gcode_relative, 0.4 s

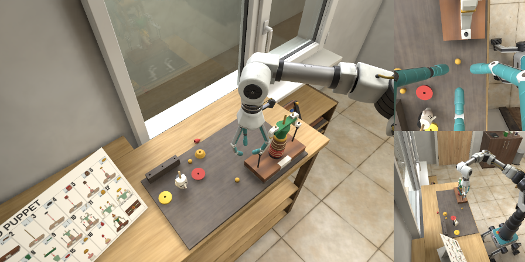R 547 -296 206, 0 0 -100, -78 63 0, 37, tips 0 -25 199, 22 13 199, -21 12 199. Base. Camera 232 157 950, 51 -40 -76, -68 -73 -7

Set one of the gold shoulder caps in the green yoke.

G91 G1 X4.7 Y15.7 Z-87.8 A0.0 B0.0 C0.0 S36.5
